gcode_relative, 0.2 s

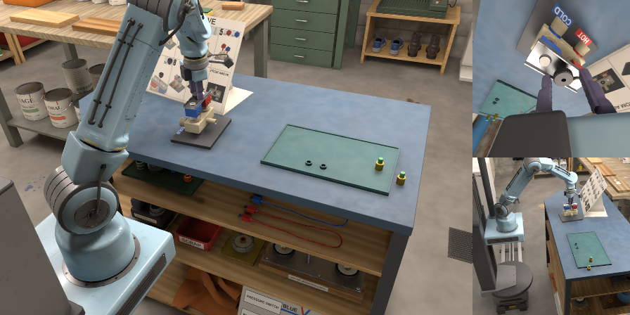R 552 14 136, 0 -1 -100, 59 81 0, 40. Base. Camera -338 -541 675, 72 36 -59, 42 -90 -3

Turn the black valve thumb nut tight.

G91 G1 X3.5 Y0.1 Z0.1 A-0.1 B0.0 C12.0 S39.8
